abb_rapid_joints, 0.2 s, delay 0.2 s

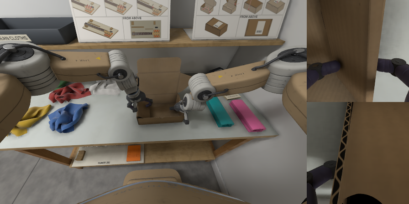R joints 97 19 -115 106 -63 -33 85, 472 -172 811, 51 0 -86, 0 100 0, 4, tips 0 -13 131, 0 8 129. L joints 100 2 -108 76 -62 4 79, 472 43 841, 18 -16 -97, -3 98 -17, 44, tips 0 30 130, 0 -31 131. Torso joints 443. Base. Head -3 49. Camera 105 -5 1309, 65 -3 -76, -5 -100 0
T_ROB_R: MoveAbsJ [97.0,19.4,-115.3,106.4,-63.5,-32.7,84.9], vmax, fine, tool0;
T_ROB_R: g_MoveTo 4.3;
T_ROB_R: Set_thumb [0.0,-13.3,131.2];
T_ROB_R: Set_index [0.0,7.5,128.7];
T_ROB_L: MoveAbsJ [99.7,2.5,-108.1,76.3,-62.4,3.6,78.6], vmax, fine, tool0;
T_ROB_L: g_MoveTo 44.4;
T_ROB_L: Set_thumb [0.0,29.6,130.4];
T_ROB_L: Set_index [0.0,-31.4,131.0];
Set_torso [442.7];
Set_base [0.0,0.0,0.0];
Set_head [-2.9,48.8];

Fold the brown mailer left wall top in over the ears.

T_ROB_R: MoveAbsJ [96.3,19.5,-115.6,106.1,-62.6,-33.4,84.2], vmax, fine, tool0;
T_ROB_R: g_MoveTo 0.0;
T_ROB_R: Set_thumb [0.0,-0.1,122.2];
T_ROB_R: Set_index [0.0,-9.4,116.7];
T_ROB_L: MoveAbsJ [98.5,1.4,-111.5,79.0,-60.9,-2.5,81.4], vmax, fine, tool0;
T_ROB_L: g_MoveTo 33.0;
T_ROB_L: Set_thumb [0.0,25.9,129.4];
T_ROB_L: Set_index [0.0,-23.6,128.9];
Set_torso [446.3];
Set_base [0.0,-0.1,0.0];
